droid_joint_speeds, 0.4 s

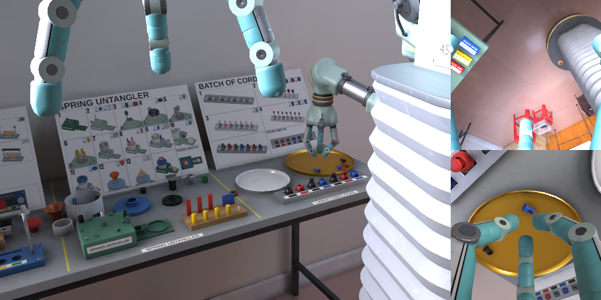R joints -24 24 64 104 87 -139 56, 93 -614 78, 2 -4 -100, 63 -77 4, 19, tips 0 -17 147, 15 8 147, -15 9 147. L joints 122 37 -109 80 -105 118 -90, 538 260 497, 0 0 -100, 0 -100 0, 142, tips 0 82 147, 71 -41 147, -71 -41 147. Torso joints 470. Base. Camera 536 581 553, -12 -93 -34, -99 15 -5

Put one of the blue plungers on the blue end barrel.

[0.01, 0.04, -0.02, -0.12, 0.02, 0.01, 0.10, 0.87, 0.000, 0.000, 0.000, 0.000, 0.000, 0.000, 0.000, 0.000, 0.000, 0.00, 0.00, 0.00, 0.00, 0.00, 0.00, 0.00, 0.00, 0.000, 0.000, 0.000, 0.000, 0.000, 0.000, 0.000, 0.000, 0.000, 0.000, 0.000, 0.000, 0.000]
